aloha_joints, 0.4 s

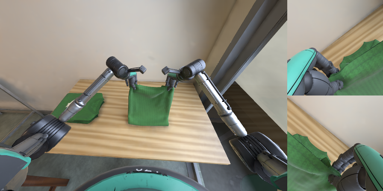R joints 35 27 -29 107 31 -86 30, 522 -122 1066, -2 10 -99, 99 14 -1, 1, tips 16 40 123, 20 56 125, 5 56 125, -13 50 122, -28 51 109. L joints 41 27 -39 105 30 -84 39, 524 82 1066, -2 -11 -99, -99 12 1, 1, tips 16 -37 124, 22 -52 126, 5 -52 126, -13 -47 122, -28 -49 109. Torso joints 395. Base. Head 3 46. Camera 87 4 1455, 69 4 -73, 5 -100 0
[0.711, 0.467, -0.675, 1.830, 0.524, -1.474, 0.673, 0.01, 0.016, -0.037, 0.124, 0.022, -0.052, 0.126, 0.005, -0.052, 0.126, -0.013, -0.047, 0.122, -0.028, -0.049, 0.109, 0.608, 0.477, -0.515, 1.861, 0.533, -1.493, 0.529, 0.01, 0.016, 0.040, 0.123, 0.020, 0.056, 0.125, 0.005, 0.056, 0.125, -0.013, 0.050, 0.122, -0.028, 0.051, 0.109, 0.395, 0.000, 0.000, 0.000, 0.051, 0.798]

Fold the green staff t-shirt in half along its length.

[0.650, 0.524, -0.651, 2.026, 0.511, -1.543, 0.738, 0.00, 0.021, -0.078, 0.101, 0.018, -0.025, 0.112, 0.005, -0.037, 0.118, -0.013, -0.047, 0.122, -0.028, -0.049, 0.109, 0.531, 0.535, -0.479, 2.058, 0.537, -1.553, 0.585, 0.00, 0.021, 0.076, 0.101, 0.019, 0.034, 0.114, 0.005, 0.044, 0.119, -0.013, 0.050, 0.122, -0.028, 0.051, 0.109, 0.395, 0.000, 0.000, 0.000, 0.050, 0.798]
